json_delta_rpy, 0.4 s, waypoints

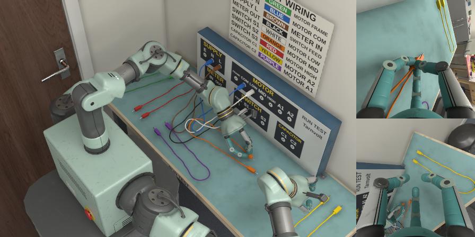R 487 -370 199, 64 -6 -77, -76 7 -64, 30, tips 0 -23 146, 20 11 147, -20 11 147. L 558 -65 43, 1 -77 -64, 0 -64 77, 3, tips 0 5 141, 11 -3 144, -11 -3 144. Base. Camera -261 -752 1411, 40 54 -75, 78 -62 -3

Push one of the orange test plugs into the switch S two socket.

{"right": {"position": {"x": -0.8, "y": 0.2, "z": 0.4}, "rotation": {"roll": -0.1, "pitch": 0.0, "yaw": 0.0}, "thumb": {"thumb_x": 0.0, "thumb_y": 0.5, "thumb_z": 0.1}, "index": {"index_x": -0.2, "index_y": 0.0, "index_z": 0.0}, "middle": {"middle_x": 0.1, "middle_y": 0.0, "middle_z": 0.0}}, "left": {"position": {"x": -40.8, "y": 19.4, "z": 75.9}, "rotation": {"roll": -1.3, "pitch": 0.3, "yaw": 26.7}, "grip": 0.19, "thumb": {"thumb_x": 0.0, "thumb_y": -17.8, "thumb_z": -12.9}, "index": {"index_x": -35.0, "index_y": 14.0, "index_z": -30.0}, "middle": {"middle_x": 34.5, "middle_y": 14.5, "middle_z": -30.0}}, "base": {"forward": 0.1, "left": 0.0, "turn_left": 0.0}}
